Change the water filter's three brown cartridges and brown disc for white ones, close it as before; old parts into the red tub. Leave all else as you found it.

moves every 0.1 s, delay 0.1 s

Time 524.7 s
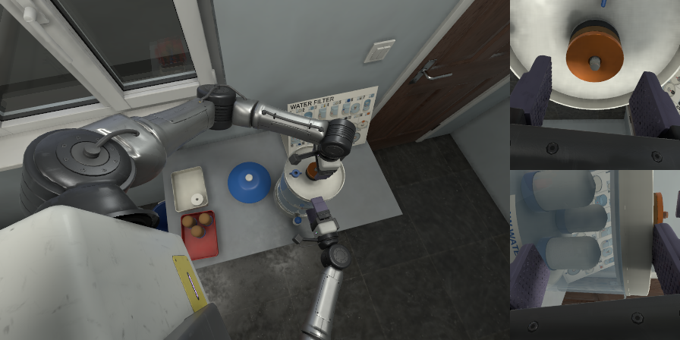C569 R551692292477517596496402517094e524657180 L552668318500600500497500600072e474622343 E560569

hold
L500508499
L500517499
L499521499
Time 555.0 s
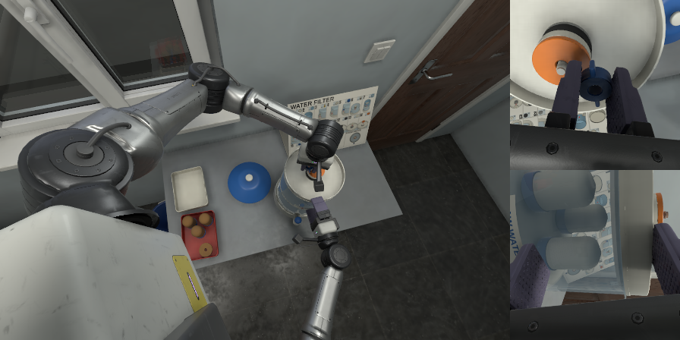C569 R551692292477517596496402517094e524657180 L545669318500600500401500515026e470614350 E560569

L509501500500445500500e504514490
L509500500500445500500e505514489
L509501499500447500500e505513489
L507500500501458500500e503518485
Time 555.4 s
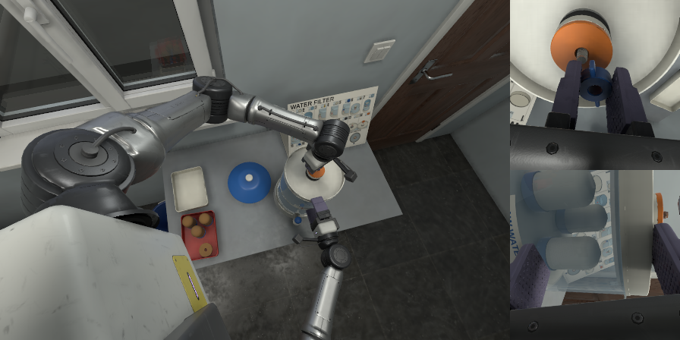C569 R551692292477517596496402517094e524657180 L549669318500600499422500438026e472620346 E560569

L506500499501470500500e499537468
L504500499500476500500e498551451
L502502499500477500500e501549443
L501505501501481500500e503536450
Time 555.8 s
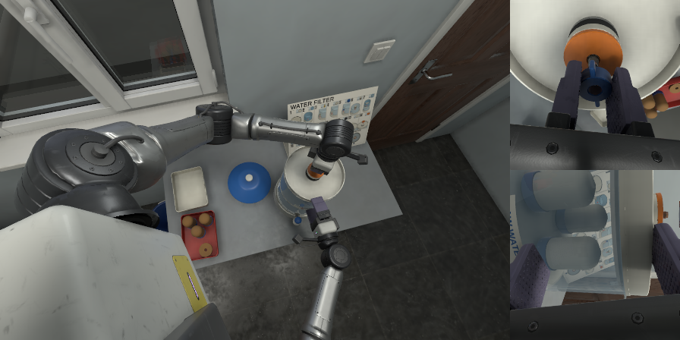C569 R551692292477517596496402517094e524657180 L552668318500600499462500407026e472634333 E560569

L501509500501486500500e504523463
L501508500501492500500e503512479
L500504500500497500500
hold
